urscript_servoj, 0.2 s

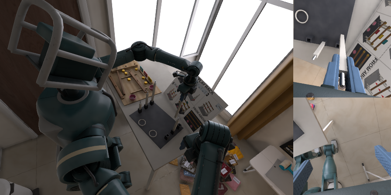R joints 107 66 -83 114 106 -109 50, 379 -300 328, -1 -2 -100, 1 -100 2, 110. L joints 103 10 -97 62 -76 92 -17, 551 38 264, -1 0 -100, 93 37 -1, 11. Torso joints 398. Base. Camera 129 -400 869, 27 61 -74, 94 -33 8
servoj([1.8723, 1.1518, -1.4454, 1.9879, 1.8497, -1.9022, 0.8775]) # right
rq_move(0) # right
servoj([1.7910, 0.1709, -1.6912, 1.0860, -1.3349, 1.6021, -0.2895]) # left
rq_move(229) # left
set_torso([0.398])
set_base([0.000, 0.000, 0.0000])

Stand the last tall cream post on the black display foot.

servoj([1.8727, 1.1513, -1.4451, 1.9885, 1.8508, -1.9019, 0.8789]) # right
servoj([1.7783, 0.0224, -1.6855, 0.8990, -1.3343, 1.6165, -0.3074]) # left
rq_move(254) # left
set_base([0.000, 0.000, -0.0001])
